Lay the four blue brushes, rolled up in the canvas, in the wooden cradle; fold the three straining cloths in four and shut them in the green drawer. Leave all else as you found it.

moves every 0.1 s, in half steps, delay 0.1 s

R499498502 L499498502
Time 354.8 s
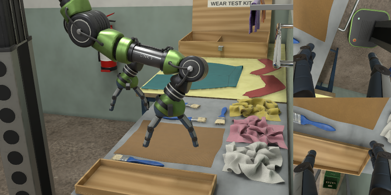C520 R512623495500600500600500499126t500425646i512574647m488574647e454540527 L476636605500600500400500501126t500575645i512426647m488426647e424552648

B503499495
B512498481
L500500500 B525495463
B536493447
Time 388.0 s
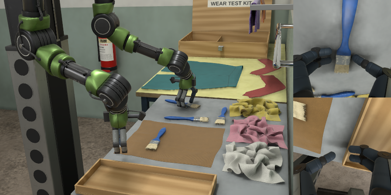C520 R473635510501600500501500400028t500477629i512522631m488522631e408552542 L541650637501600501562498579043t500531630i512470631m488470631e455553637

L498502501
hold
hold
hold
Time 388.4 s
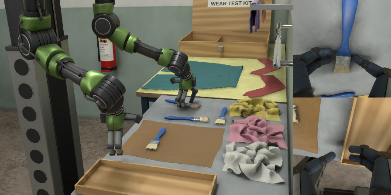C520 R471635507500600500493500400028t500477629i512522631m488522631e408552543 L541650637501600501562498579043t500531630i512470631m488470631e455553637

L498500501
L500502500
L503504501
L503506501
hold
L500504500
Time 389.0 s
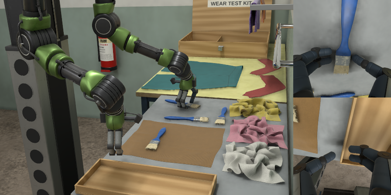C520 R471635507500600500493500400028t500477629i512522631m488522631e408552543 L541651637501600501562498579043t500530629i512470630m488470630e456553636

L500502500
Li500499500
Lt500501501
Lt500502501m500500501
hold
Li500500501
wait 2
Lt500496500i500505500m500505500
Lt500495500
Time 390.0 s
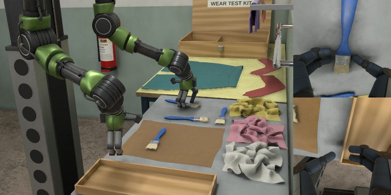C520 R471635507500600500493500400028t500477629i512522631m488522631e408552543 L541650636501600501562498578043t500531629i512470631m488471631e456553636

L498502501i500505500m500505500
Lt500495500i500505500m500505500
Lt500495500i500505500m500505500
Li500505500m500505500
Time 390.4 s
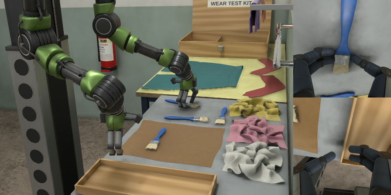C520 R471635507500600500493500400028t500477629i512522631m488522631e408552543 L541651636501600502562498579033t500526629i512476631m488476631e456553636

Lt500501500i500505500m500499500
Lt500499499i500501499m500501499
Lt500496498i500501498m500503498
Li500501499
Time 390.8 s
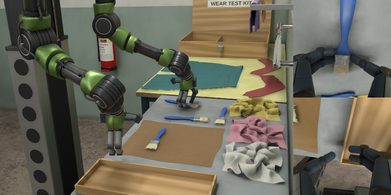C520 R471635507500600500493500400028t500477629i512522631m488522631e408552543 L541651636501600501562498578030t500526629i512479631m488477631e456553636

Lm500503499
hold
L498502501
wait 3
L498498501
L498494501
L498488501
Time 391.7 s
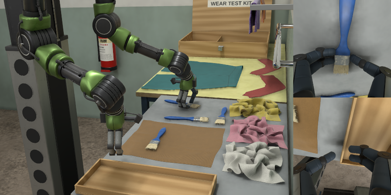C520 R471635507500600500493500400028t500477629i512522631m488522631e408552543 L541651636501600501562498579029t500524628i512478630m488477630e456553636

L498482501
L498476501
L498476501
L498474501
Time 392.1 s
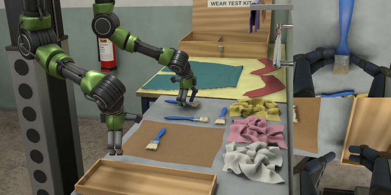C520 R471635507500600500493500400028t500477629i512522631m488522631e408552543 L541649636501600501562498578029t500524628i512478630m488477631e455553637

L498474501
L498472501
L497474499
hold
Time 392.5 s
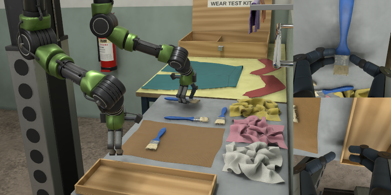C520 R471635507500600500493500400028t500477629i512522631m488522631e408552543 L541645637501600501562498579029t500524628i512478630m488477631e453553637

L497490499
hold
hold
hold
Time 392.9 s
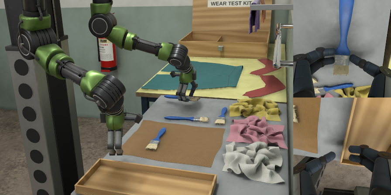C520 R471635507500600500493500400028t500477629i512522631m488522631e408552543 L541642636501600501562498579029t500524628i512478630m488477631e452553637

L496492489499492498500
L492486477498484501500
L487480458498474501500
L483478447496466501500
L481482441498460501500
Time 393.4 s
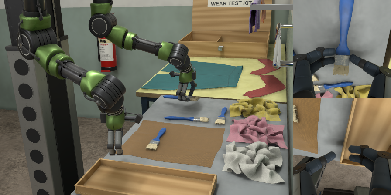C520 R471635507500600500493500400028t500477629i512522631m488522631e408552543 L540641633501600501557499582029t500524628i512478630m488477631e452553637

L479488442498458501500
L480494444498458501500
L480496445497458499500
L480498445497458499500
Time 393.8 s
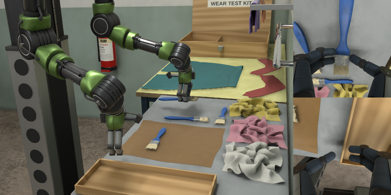C520 R471635507500600500493500400028t500477629i512522631m488522631e408552543 L537639624501600500537500593029t500524628i512478630m488477631e455553637

L479498446497458499500
L479498446498458501500
L479498446498458501500
L479500446498458501500
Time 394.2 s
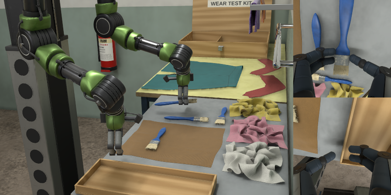C520 R471635507500600500493500400028t500477629i512522631m488522631e408552543 L535639615502600499515500599029t500524628i512478630m488477631e459553635

L480500445498458501500
L480500445498458501500
L480498445498458501500
L479498446497458499500
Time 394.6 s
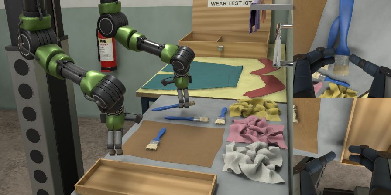C520 R471635507500600500493500400028t500477629i512522631m488522631e408552543 L532639607502600499492501600029t500524628i512478630m488477631e463553632

L479498446497458499500
L479498446498458501500
L479498446498458501500t500498500i500502499
L480498445498458501500
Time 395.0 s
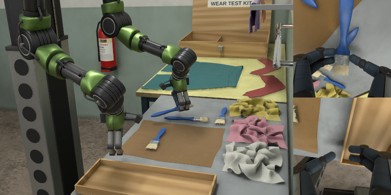C520 R471635507500600500493500400028t500477629i512522631m488522631e408552543 L529639598503600499469502595029t500524628i512478630m488477631e467552629

L479500446498458501500
L480500445498458501500
L478498444498458501500
L477498442498458501500
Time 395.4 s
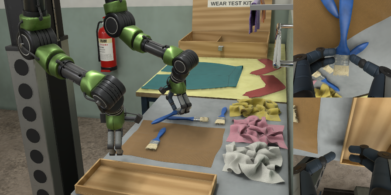C520 R471635507500600500493500400028t500477629i512522631m488522631e408552543 L526639589503600499448503585029t500525629i512479630m488477631e471552625

L477498440499458503500
L477500440499458503500
L477498440499456503500
L477498440499458503500
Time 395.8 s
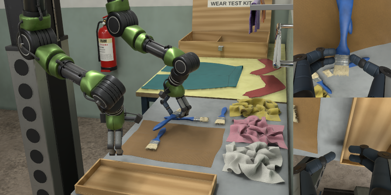C520 R471635507500600500493500400028t500477629i512522631m488522631e408552543 L522639579503600500429503571029t500525629i512479630m488477631e474550621

L477498440499458504500
L477498440499458504500
L478500444499458504500
L481506452499464503500
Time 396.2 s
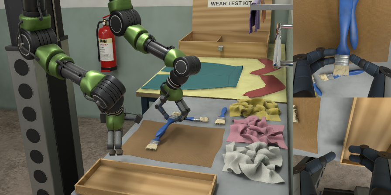C520 R471635507500600500493500400028t500477629i512522631m488522631e408552543 L519639570502600500415501553029t500525629i512479630m488477631e477549617

L483512459498472501500
L489520474498482501500
L492524488
L497518497
